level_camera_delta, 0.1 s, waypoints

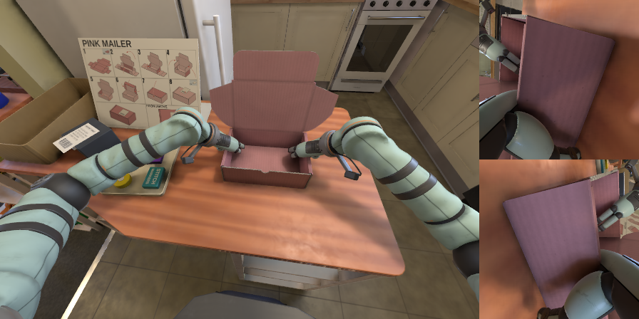R 187 444 367, 20 84 51, -98 12 18, 30, tips 13 19 104, 18 62 105, 4 61 105. L -47 444 399, -2 84 54, -99 -11 12, 26, tips 13 -20 105, 17 -59 106, 3 -58 105. Base. Head 9 38. Camera 1265, -3 78 62, 100 3 0

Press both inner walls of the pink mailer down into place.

R503512502503499500498t500500500i500498500m500498500 L498512503503501499501t500501500i500501500m500500500 B500500500 E498499
